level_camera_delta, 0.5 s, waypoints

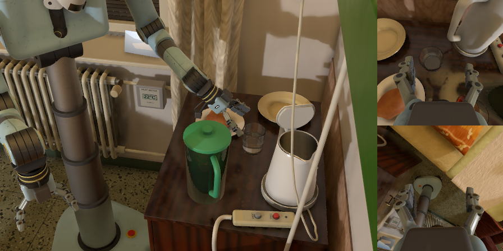R -346 833 669, 0 100 0, -83 0 -55, 104. L 182 941 1153, 73 66 -18, -21 -3 -98, 104. Camera 1075, -1 64 77, 100 1 0

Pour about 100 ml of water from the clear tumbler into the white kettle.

R500500500 L475519519504481500500
